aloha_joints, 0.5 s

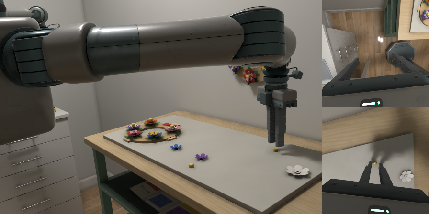R joints 92 55 -104 82 -87 78 -126, 654 -452 51, 0 0 -100, -46 -89 0, 27. L joints 17 113 -5 129 115 -86 34, 353 474 274, 0 0 -100, 0 -100 0, 128. Torso joints 682. Base. Camera -174 -881 401, 64 73 -23, 74 -67 -9
[0.303, 1.964, -0.091, 2.252, 2.007, -1.508, 0.589, 1.00, 1.609, 0.960, -1.816, 1.437, -1.520, 1.360, -2.196, 0.21, 0.682, 0.000, 0.000, 0.000]

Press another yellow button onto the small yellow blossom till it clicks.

[0.303, 1.964, -0.091, 2.251, 2.007, -1.508, 0.589, 1.00, 1.585, 0.952, -1.818, 1.429, -1.529, 1.337, -2.194, 0.21, 0.682, 0.000, 0.000, 0.000]
